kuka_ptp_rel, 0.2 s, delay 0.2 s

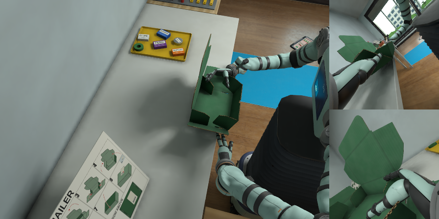R joints 12 35 -18 104 137 -31 -1, 471 -116 875, 0 100 1, 99 0 12, 81, tips 13 -8 104, 19 86 105, 10 90 105. L joints 49 96 -65 118 164 -37 -78, 399 252 870, 6 -32 -95, -28 90 -32, 23, tips 47 -87 63, 22 -120 83, 4 -126 89. Torso joints 200. Base. Camera 485 774 1812, 15 -58 -80, -96 -27 1

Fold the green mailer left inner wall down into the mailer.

R: PTP_REL {A1 0.09, A2 0.05, A3 -0.03, A4 -0.01, A5 -0.02, A6 0.06, A7 0.06}
R: GRIP(80.1)
R: SET_middle({middle_x -2.3, middle_y -0.8, middle_z -0.8})
L: PTP_REL {A1 0.05, A2 -0.34, A3 0.17, A4 -0.22, A5 0.22, A6 -0.41, A7 -0.30}
L: GRIP(24.2)
L: SET_index({index_x 0.2, index_y -1.0, index_z -1.0})
L: SET_middle({middle_x 0.2, middle_y -0.3, middle_z -1.2})
